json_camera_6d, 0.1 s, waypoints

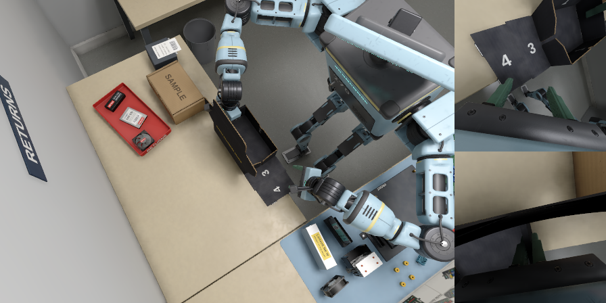R -5 -133 1216, -9 39 92, -53 -80 29, 9. L 256 99 1106, -33 -13 94, 17 -98 -8, 69. Base. Camera 1958, 0 -35 -94
{"right": {"position": [-0.005, -0.133, 1.216], "rotation": [-0.842, 0.459, -0.283, -0.531, -0.798, 0.286], "gripper": 0.009}, "left": {"position": [0.256, 0.099, 1.106], "rotation": [-0.930, -0.135, -0.342, 0.172, -0.982, -0.079], "gripper": 0.069}, "base": [0.000, 0.000, 0.000]}

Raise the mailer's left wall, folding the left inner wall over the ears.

{"right": {"position": [-0.005, -0.133, 1.216], "rotation": [-0.843, 0.456, -0.285, -0.528, -0.805, 0.272], "gripper": 0.001}, "left": {"position": [0.306, 0.115, 1.121], "rotation": [-0.769, -0.547, -0.330, 0.567, -0.823, 0.043], "gripper": 0.108}, "base": [0.000, 0.000, 0.000]}
